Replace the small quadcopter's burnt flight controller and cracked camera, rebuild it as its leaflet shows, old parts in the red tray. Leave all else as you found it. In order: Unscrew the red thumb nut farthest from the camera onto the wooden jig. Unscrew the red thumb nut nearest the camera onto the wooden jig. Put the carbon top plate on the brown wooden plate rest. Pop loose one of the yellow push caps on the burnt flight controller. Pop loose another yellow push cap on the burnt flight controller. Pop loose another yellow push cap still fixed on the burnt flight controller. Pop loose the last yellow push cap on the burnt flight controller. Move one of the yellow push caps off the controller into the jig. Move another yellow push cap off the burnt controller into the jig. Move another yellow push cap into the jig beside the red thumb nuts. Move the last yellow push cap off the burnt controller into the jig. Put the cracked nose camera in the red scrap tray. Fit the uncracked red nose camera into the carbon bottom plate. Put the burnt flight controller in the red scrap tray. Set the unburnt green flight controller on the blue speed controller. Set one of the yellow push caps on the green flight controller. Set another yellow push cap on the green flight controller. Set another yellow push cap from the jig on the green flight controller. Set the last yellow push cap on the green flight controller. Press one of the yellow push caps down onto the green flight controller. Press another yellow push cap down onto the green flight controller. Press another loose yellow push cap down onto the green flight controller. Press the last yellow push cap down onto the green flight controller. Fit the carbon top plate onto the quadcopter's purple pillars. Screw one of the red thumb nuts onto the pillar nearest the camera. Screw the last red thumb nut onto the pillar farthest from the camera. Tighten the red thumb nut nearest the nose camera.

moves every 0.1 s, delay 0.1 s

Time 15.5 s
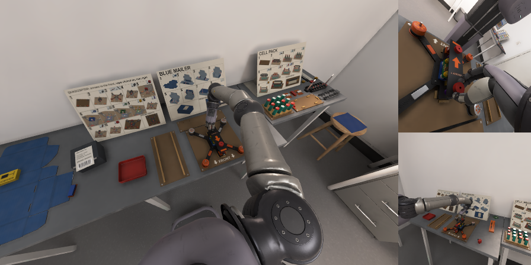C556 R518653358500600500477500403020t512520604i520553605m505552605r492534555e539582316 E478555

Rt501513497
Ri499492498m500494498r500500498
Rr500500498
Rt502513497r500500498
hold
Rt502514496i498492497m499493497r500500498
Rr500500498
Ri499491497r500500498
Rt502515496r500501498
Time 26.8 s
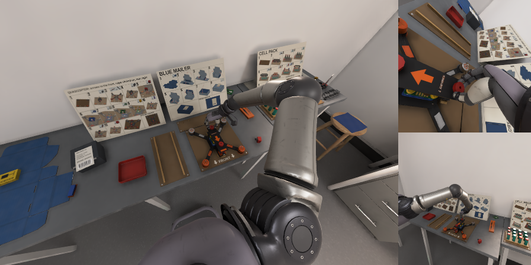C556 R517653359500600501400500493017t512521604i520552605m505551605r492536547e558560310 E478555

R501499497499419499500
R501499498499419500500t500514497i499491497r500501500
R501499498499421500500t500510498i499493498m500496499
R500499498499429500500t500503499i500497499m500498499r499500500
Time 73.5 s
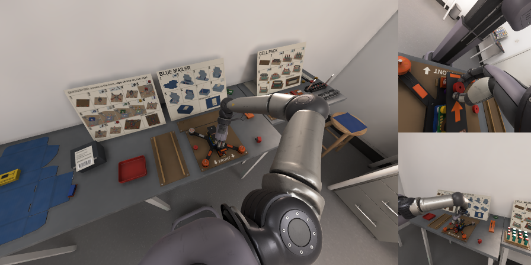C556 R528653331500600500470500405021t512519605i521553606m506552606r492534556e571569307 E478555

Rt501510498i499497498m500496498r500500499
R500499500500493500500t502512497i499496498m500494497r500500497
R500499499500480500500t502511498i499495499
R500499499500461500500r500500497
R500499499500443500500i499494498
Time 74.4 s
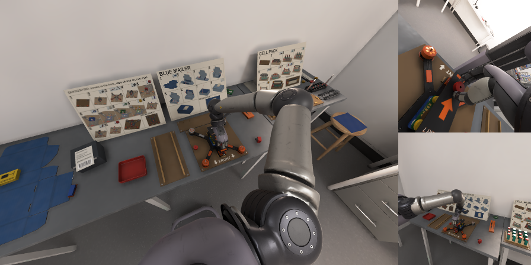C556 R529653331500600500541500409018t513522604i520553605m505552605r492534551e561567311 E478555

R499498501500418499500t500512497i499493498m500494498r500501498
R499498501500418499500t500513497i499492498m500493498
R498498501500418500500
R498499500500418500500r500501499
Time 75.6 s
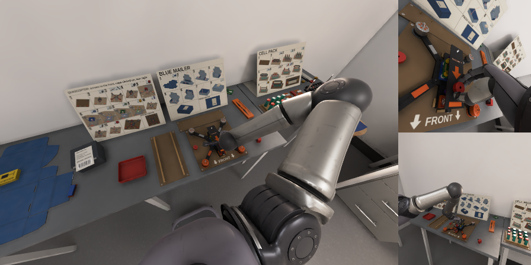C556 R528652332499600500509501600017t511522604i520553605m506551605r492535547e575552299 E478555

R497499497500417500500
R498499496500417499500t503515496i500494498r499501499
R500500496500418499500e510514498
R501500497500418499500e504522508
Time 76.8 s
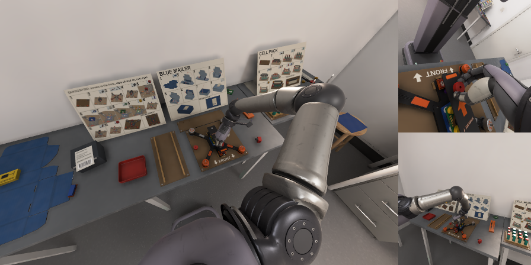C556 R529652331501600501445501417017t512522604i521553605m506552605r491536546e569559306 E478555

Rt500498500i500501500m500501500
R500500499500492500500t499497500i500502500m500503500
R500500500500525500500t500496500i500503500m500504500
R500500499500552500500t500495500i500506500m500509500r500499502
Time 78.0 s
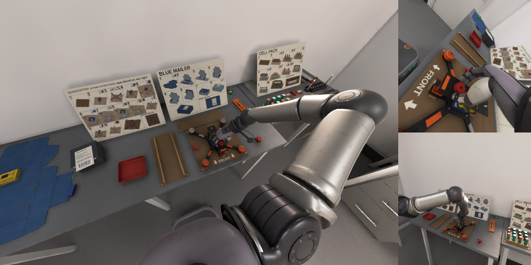C556 R528652331501600500400501498031t513517604i520561606m506562606r492534555e582555294 E478555

R501499501501582500500e492479497
R502499501501582500500
R503499500501582499500
R503500499500582498500
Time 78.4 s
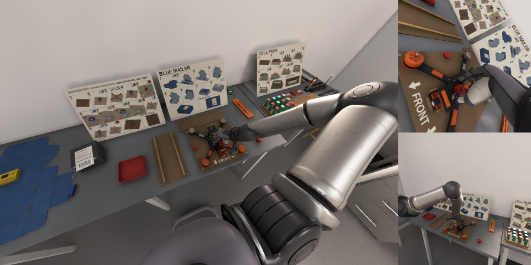C556 R527652332499600500435500576031t513517604i520561606m506561606r492534555e581549292 E478555

R503500498500582498500
R502500498500582498500
R501500498500582498500
R499499498500581499500
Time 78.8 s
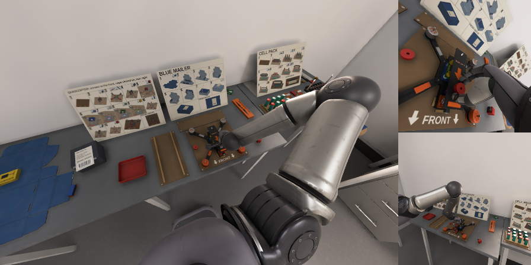C556 R528652332499600499517501598031t513517604i520561606m506561606r492534555e573551300 E478555

R498499497500581499500
R497499497501581499500
R497499497500582499500
R497500497500582499500e482522513
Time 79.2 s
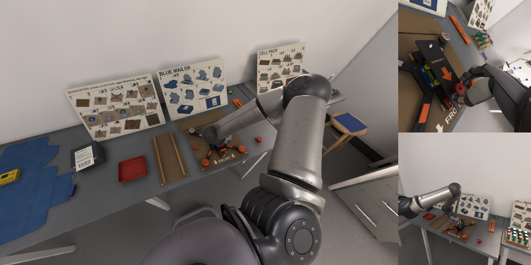C556 R529652332500600500587500550031t513517604i520561606m506561606r492534555e561556309 E478555

R497499497500582500500
R498499498500582500500
R498499498500581500500
R498499498500581500500
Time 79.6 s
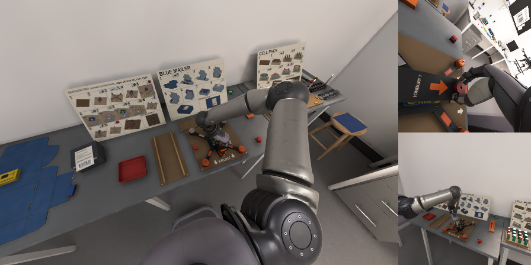C556 R529652331500600501594500465031t513517604i520561606m506561606r492534555e557563312 E478555

R498499498500581500500
R499499499500582500500
R499499499500576500500t500505500i500494500m500494500
R499499499500566500500
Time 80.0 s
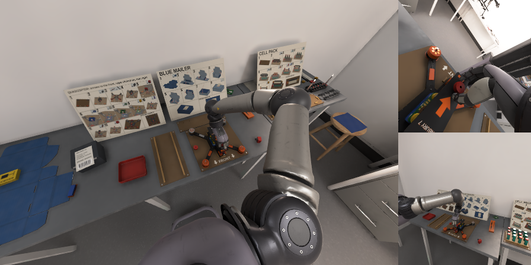C556 R529653331500600501533501406031t513517604i520561606m506561606r492534555e562567311 E478555

R499499499499548500500i500494500m500494500
R499499499499529501500i500494500m500494500
Rt501499500i500494500m500494500
R500499499t501502500i500498499m500498499
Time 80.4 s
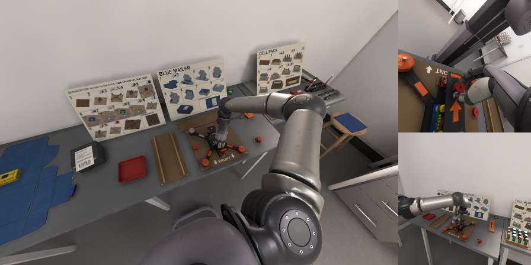C556 R528652331500600500474500404021t512520605i520554606m506554606r492534555e570569307 E478555

Rt502508498i499497498m499497498r500500499
Rt502515496i499496498m499496497r500500497
Rt503517496i499494498m499494497
R499499499500493499500t503515496i499493498r500500498
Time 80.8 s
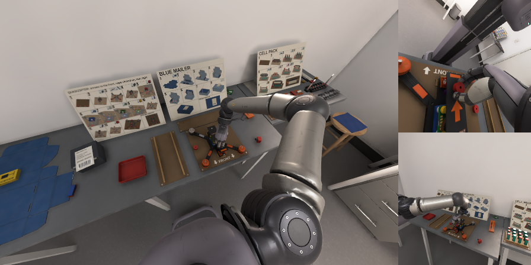C556 R528652331500600500469499405019t511521604i520553605m505552605r492534554e571569306 E478555

R499499499500480499500i499492498m500493498r500500498
R499499499501461500500r500500498
R500499499500443500500r500500498
R500499499500430500500
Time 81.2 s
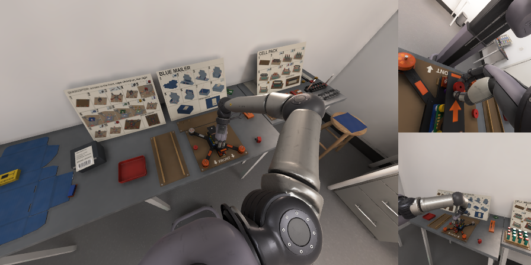C556 R528653331500600500486500401017t513522604i520553605m505552605r492534551e568569308 E478555

R500499500500423500500t500514496r500500498
R500499500500420500500
R500499501500419500500
R499499501500418499500t500514496r500501499
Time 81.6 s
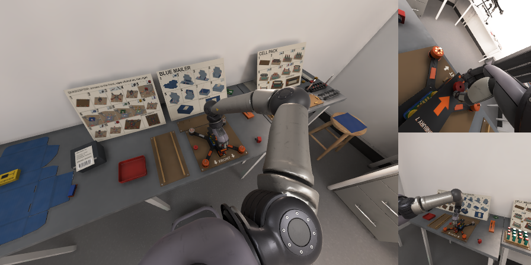C556 R529653331499600500559501419017t513522604i520553606m505551605r492534549e559566312 E478555

R499498501500418499500
R499499500500418499500e506484494
R498499500500418500500m500494497r500501499
R498499500500418500500
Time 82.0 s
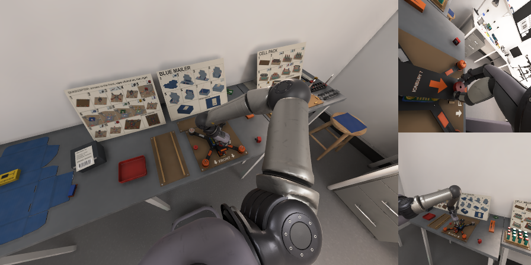C556 R529652331500600500600500494017t512522604i520553606m505552606r492535548e557560312 E478555

R497499500500418500500
R497499500500418500500
R496499499500418500500e546488469
R496499499500418500500
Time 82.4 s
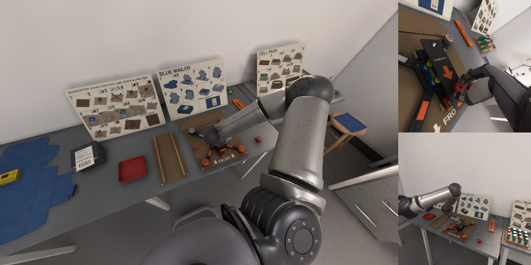C556 R529653332500600500568500573017t512522604i520553605m505552605r492536547e565555307 E478555

R496499498500418500500
R496499498501418500500
R496499497501417500500
R497499497500417499500
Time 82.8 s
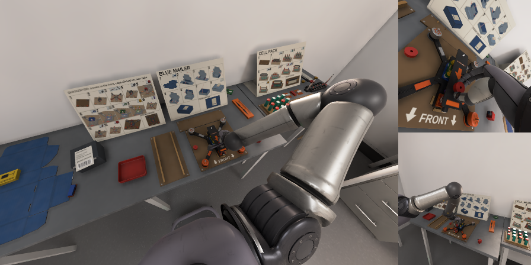C556 R528652332499600500488500599017t511522604i520552605m505551605r492536547e578551296 E478555

R498499497500417499500
R500499497499418499500e509512498
R501500497499418499500
R501500497499418499500
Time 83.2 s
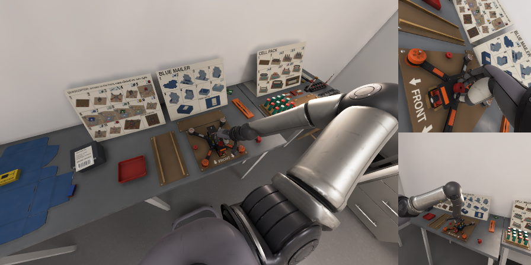C556 R527652332500600501415499553017t510521604i520552605m505551605r492536547e582550291 E478555

R501499498500418500500
R501499498499418500500
R501499499499418500500
R500499499499418500500
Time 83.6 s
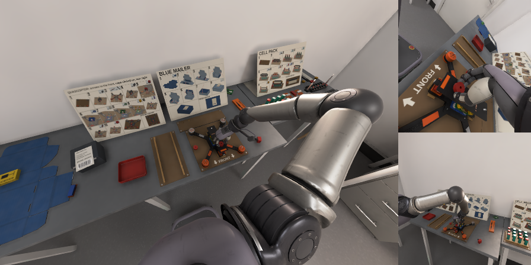C556 R528652331501600501405501468017t511522604i520552605m505551605r492536547e579557297 E478555

R500499499499418500500
R499499499499424500500t501507499i499496499m500497499
R499499499499435500500t500499500i500499500m500499500
Rt500498500i500501500m500501500
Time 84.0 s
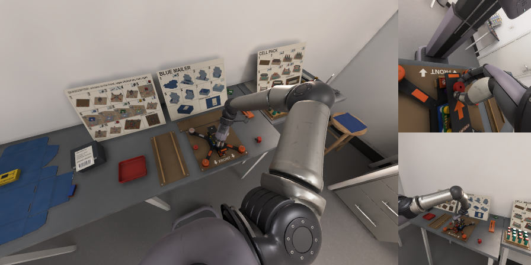C556 R529652331500600501463501407018t512522604i521553606m505552605r492536547e565560308 E478555

R499499499499492500500t499497500i500502500m500503500
R500499500500525500500t499496500i500503500m500504500
R500499499500552500500t500496500i500507500m500508500r500499502
R500499499500569500500t501498500m500506500r500499504
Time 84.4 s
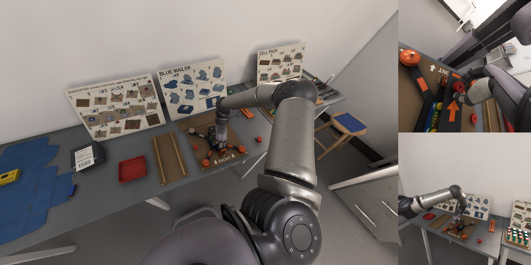C556 R529652331500600500487500401024t511519604i521556606m505555605r492536547e560560310 E478555

R499499498500577500500t501500500i499503499r500499505
R499499499500580500500r500499505e550492464
R498499499500582501500r500499504
R498499499500582501500
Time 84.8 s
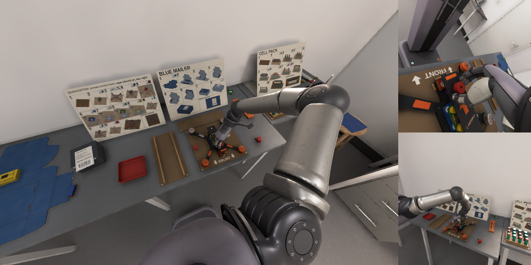C556 R529652331501600501422501437031t512517604i520561605m505561605r492534553e574559302 E478555

R497499499500582502500
R497499499500582501500r500500501
R498499500500582501500
R500499500500582500500e491479497
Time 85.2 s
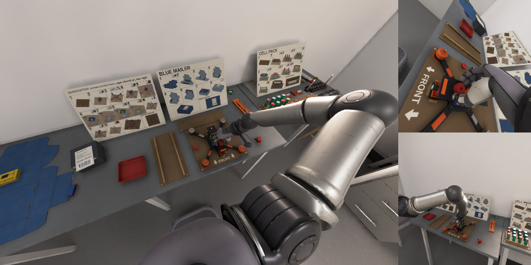C556 R528652331500600500402500519031t512517604i520561605m505561605r492534555e583553292 E478555

R502499500501582500500
R503499500501582499500t501501500
R504500499500582498500
R503500498500582498500
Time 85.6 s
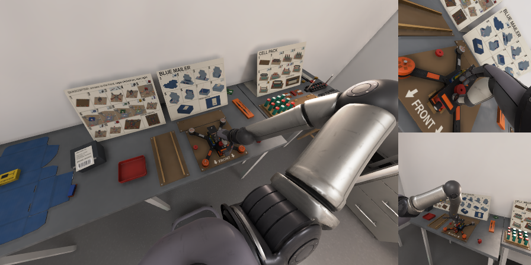C556 R527652332498600500453499588031t512517604i520561605m505561605r492534555e580548293 E478555

R502500498500582498500
R501500498500582498500
R500499498500581499500
R498499498500581499500
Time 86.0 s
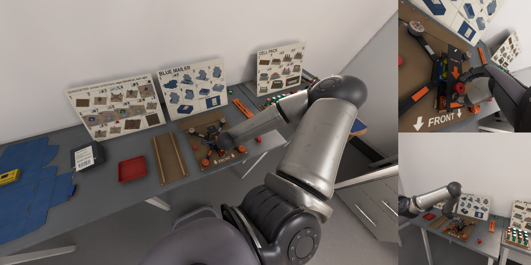C556 R529652332499600500538501592030t513518604i520561605m505561605r492534555e570553302 E478555

R498499497500581499500
R497499497500582499500
R497499497500582499500
R497499497500582500500
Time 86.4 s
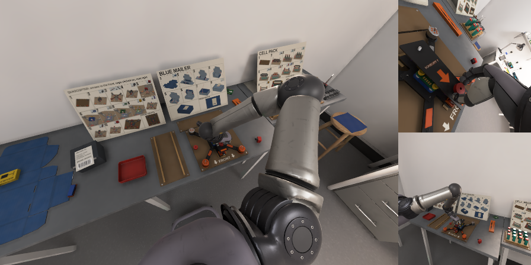C556 R529652332500600500595500530030t513518604i520561605m505561605r492534555e559557310 E478555

R498500497500582500500
R498500498500582500500
R499499498500581500500
R498499499500581500500
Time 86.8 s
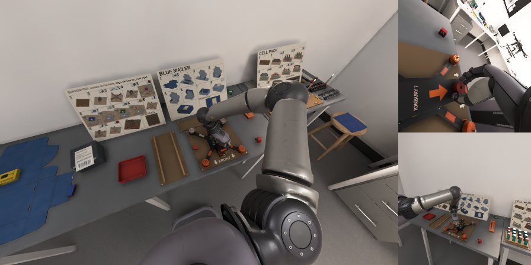C556 R529652331500600501583500445030t513518604i520561605m505561605r492534555e557563312 E478555

R499499498500581500500
R499499499500576500500t500505500i500496500m500495500
R499499499499566500500
R499499499499548500500i500496500m500495500
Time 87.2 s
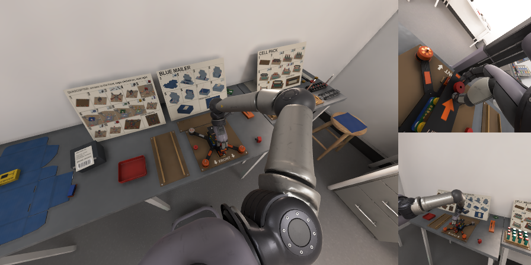C556 R528652331500600501512501401028t513519604i520560605m505560605r492534555e564567310 E478555

R499499499499529500500t500499500i500496500m500494500
Ri500496500m500495500
Ri500496500m500494500
Ri500496500m500500499
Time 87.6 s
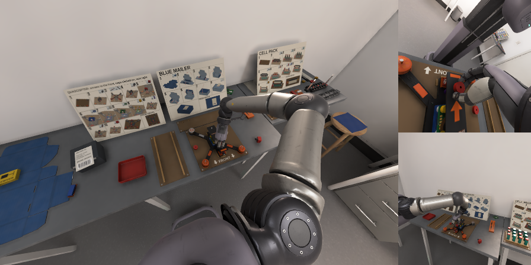C556 R528652331500600499471500404022t512519604i520555605m505553606r492534555e570568307 E478555

R500499500t501502500i500501500m500498499
Rt501508498i500499499m500496498r500500499
Rt501513498i499496499m500493498r500500497
R500499499501498500500t501511498
R500499499501486500500i499495499r500500497
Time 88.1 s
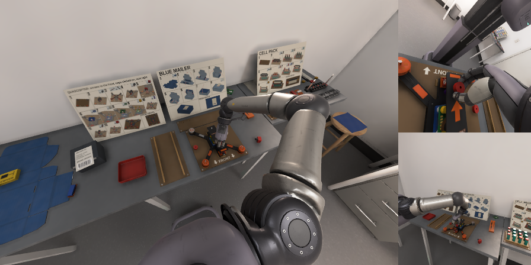C556 R528652331500600499470500405019t512521604i520553605m505552606r492534554e571568307 E478555

R500499499500472500500m499493497
R499499499500452500500t502511497r500500498
R500499500500436500500r500500498
R500499500500425500500t500511497r500500498e470492512
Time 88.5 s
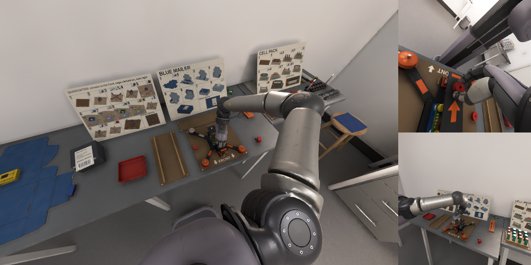C556 R528652331500600500493500400018t513521604i520553605m505551605r492534551e567568309 E478555

R500499500500421500500i499494498r500500498
R499499500500419499500r500501498
R499499501500419499500t499511497m500493497
R499498501500418499500t499513497i500493498
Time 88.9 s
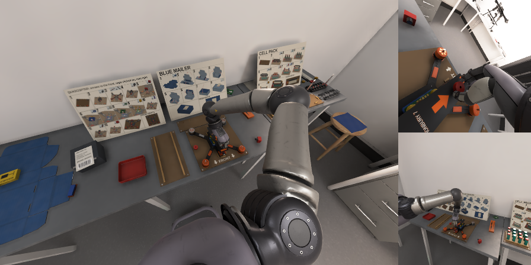C556 R529652331499600500568501426018t513522604i519553605m505551605r492534549e559565312 E478555

R499499501499418499500r500501499
R498499500499418500500e510483492
R498499500500418500500i499493498
R497499500500418500500
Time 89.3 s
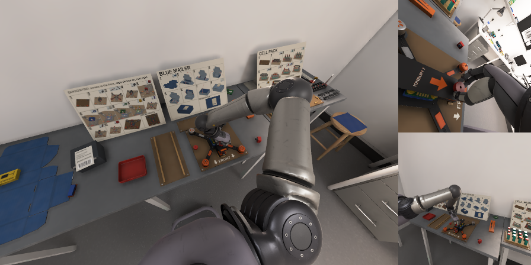C556 R529652332500600500600500505017t512522604i520553605m505551605r492535547e557559311 E478555

R497498500500418500500
R497499499500418500500e542488473
R497499499500418500500
R496499498500418500500
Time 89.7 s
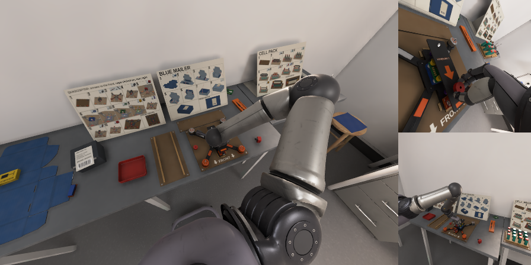C556 R529652332500600500560501580018t512521604i520553605m505551605r492535547e567554305 E478555

R496499498501418500500
R496499497501418500500
R497499497500418500500
R498499496500417499500
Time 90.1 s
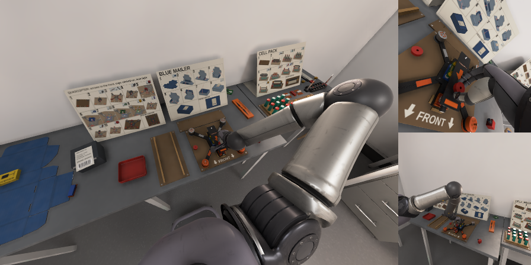C556 R528652332499600500477500597018t511521604i520552605m504551605r492535547e578550295 E478555

R499499497500417499500
R500500497500417499500e508519502
R501500497499418499500
R501499498499418499500
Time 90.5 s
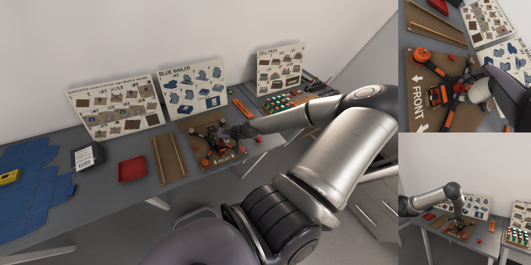C556 R527652332500600501410500543018t511521604i520552605m504551605r492535547e583551291 E478555

R501499498499418500500
R501499498499418500500
R501499499499419500500
R500499499499419500500
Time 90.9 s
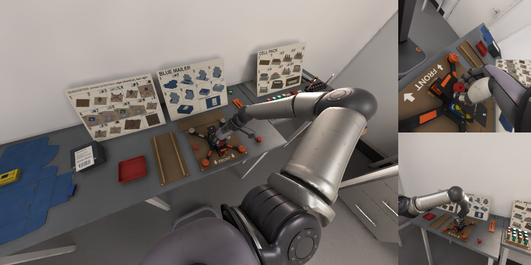C556 R528652331501600501409501458017t512521605i520552605m504551605r492535547e578557299 E478555

R499499499499420500500
R499499499498429500500
R499499500498442500500
R499499500499462500500
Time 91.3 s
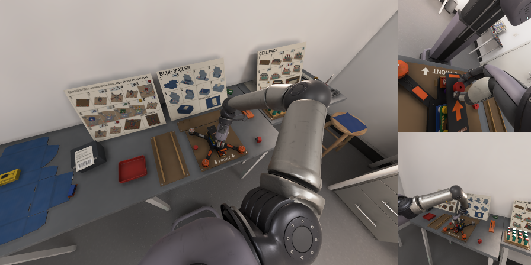C556 R529652331500600501472501404017t512522604i520553605m504551605r492535547e563559309 E478555

hold
R499498499
R500497499500497500500
R499496499
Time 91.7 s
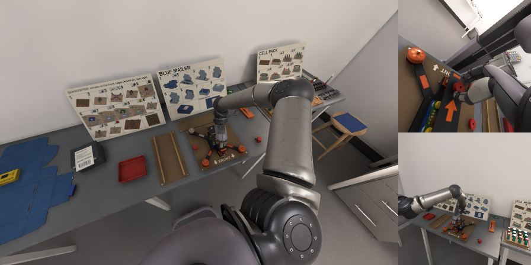C556 R529652331500600500504500400017t512522604i520553605m505551605r492535547e557559311 E478555

R499495499
hold
hold
hold
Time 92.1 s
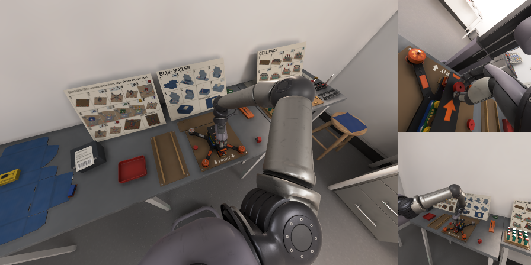C556 R528651331500600500505500400017t512522604i520553605m505551605r492535547e557559311 E478555

hold
R495493500t500513496i498493498m501494498r500501500
R489488502
R475488505
R462492508
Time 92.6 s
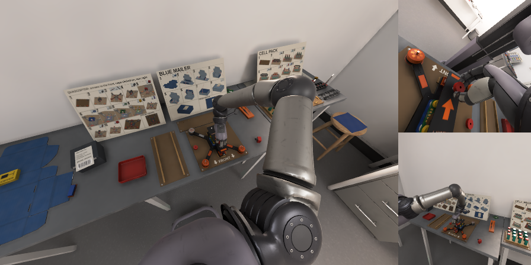C556 R527649331500600500505500400018t512522604i520553605m506552606r492536547e557558311 E478555

R447498511
R439505513
R446521511
R460537507
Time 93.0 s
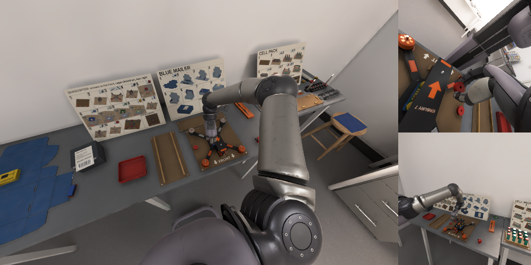C556 R514648335500600500505500400018t511522604i519553605m506552606r492536547e546560314 E478555

R477545503
R489545501
R495536500
R498527499t501510498i499495498m499495498
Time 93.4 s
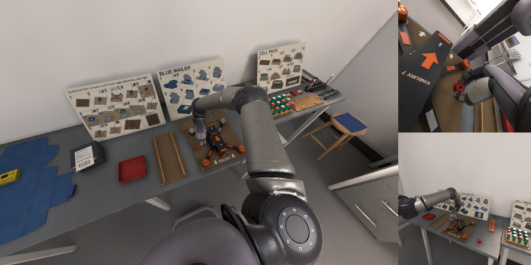C556 R504660337500600499505499400018t511522604i519553605m506552606r492536547e536570316 E478555

R499516499t500503499i500498499m500498499
Rt500499500i500501500m500501500
Rt500498500i500502500m501502500
Rt500497500i500504500m500504500
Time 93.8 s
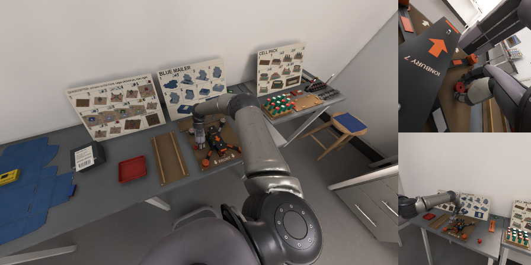C556 R504667337500600499505499400020t511520604i520553605m506552606r492536547e534576317 E478555

Rt500496500i500504500m500504500
Rt501494500i500507500m500510499r500498504
Rt501497500i500506500r500499504
Rt501499500m500505500r500499505
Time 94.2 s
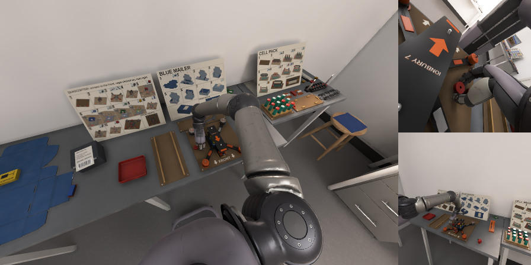C556 R504667337500600500505500400030t511516604i520559605m506558606r492536548e534576317 E478555

Rr500499504
Rr500499504
hold
hold
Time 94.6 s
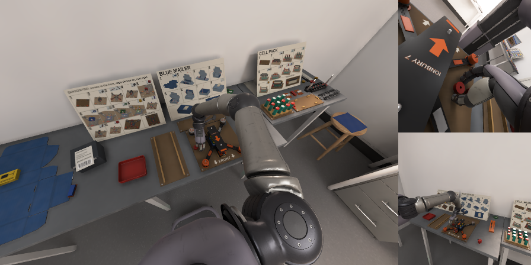C556 R504667337500600500505500400035t512515604i520563605m506563606r492534554e534576317 E478555

R499491499
R499481499
R500467499
R501458499500502500500t500496500i500505500m499504499
